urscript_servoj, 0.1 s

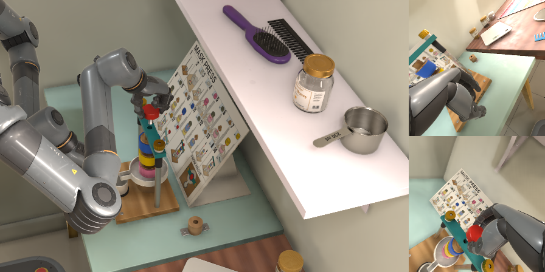R joints 38 47 -56 132 27 -83 60, 478 -29 289, 0 0 -100, 94 34 0, 36, tips 17 22 123, 26 74 125, 6 74 124, -14 43 56. L joints 25 32 -92 116 -14 -73 80, 307 -59 81, -1 0 -100, -91 42 1, 34, tips 17 -21 124, 26 -72 125, 6 -72 125, -13 -40 66. Torso joints 762. Base. Camera 139 -1202 1350, 29 67 -68, 94 -32 8
servoj([0.6700, 0.8140, -0.9795, 2.3090, 0.4731, -1.4501, 1.0513]) # right
rq_move(160) # right
set_thumb([0.017, 0.022, 0.123]) # right
set_index([0.026, 0.074, 0.125]) # right
set_middle([0.006, 0.074, 0.124]) # right
set_ring([-0.014, 0.043, 0.056]) # right
servoj([0.4350, 0.5596, -1.6089, 2.0319, -0.2363, -1.2800, 1.3926]) # left
rq_move(165) # left
set_thumb([0.017, -0.021, 0.124]) # left
set_index([0.026, -0.072, 0.125]) # left
set_middle([0.006, -0.072, 0.125]) # left
set_ring([-0.013, -0.040, 0.066]) # left
set_torso([0.762])
set_base([0.000, 0.000, 0.0000])

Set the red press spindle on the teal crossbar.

servoj([0.6647, 0.8158, -0.9815, 2.3064, 0.4699, -1.4426, 1.0496]) # right
rq_move(199) # right
set_thumb([0.020, 0.044, 0.117]) # right
set_index([0.025, 0.061, 0.122]) # right
set_middle([0.006, 0.063, 0.121]) # right
rq_move(164) # left
set_index([0.025, -0.072, 0.125]) # left
set_middle([0.006, -0.073, 0.125]) # left
set_base([0.000, 0.000, 0.0004])
